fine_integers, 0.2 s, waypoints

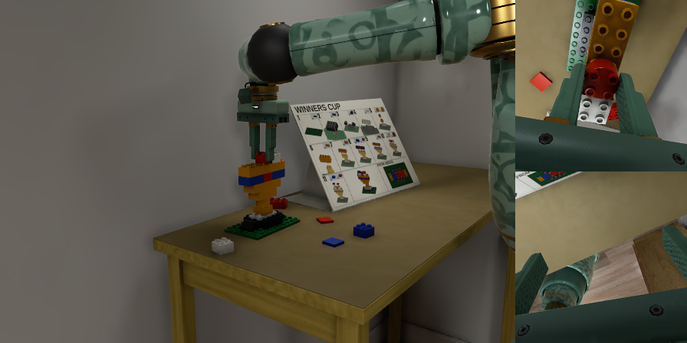R 542 -362 1188, 0 0 -100, 0 -100 0, 110. L 567 270 968, 1 2 -100, 96 27 2, 30. Base. Camera -269 876 1134, 80 -57 -19, -58 -81 -2
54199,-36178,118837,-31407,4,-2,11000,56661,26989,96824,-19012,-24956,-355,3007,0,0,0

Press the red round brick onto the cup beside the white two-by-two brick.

54320,-36139,118795,-31410,5,11,11000,56629,27137,95632,-18952,-24881,-294,45,-6,3,1
